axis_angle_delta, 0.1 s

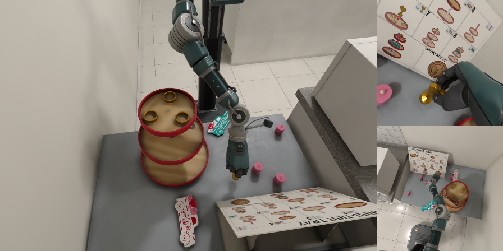R 745 -61 858, 7 -1 -100, 99 -14 7, 5, tips 15 37 124, 23 57 125, 6 56 125, -10 41 57, -22 41 52. Base. Camera 1023 -267 1579, -58 5 -81, 13 99 -3

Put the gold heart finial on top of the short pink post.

position: 0.0 -0.1 0.6; rotation: 0.10 0.14 0.99 0.5; gripper: 0.0; thumb: 0.2 1.7 -0.6; index: -0.1 -0.8 -0.3; middle: 0.0 -0.8 -0.4; ring: 0.0 0.1 -0.1; little: 0.0 0.1 -0.1
base: 0.0 0.0 0.0
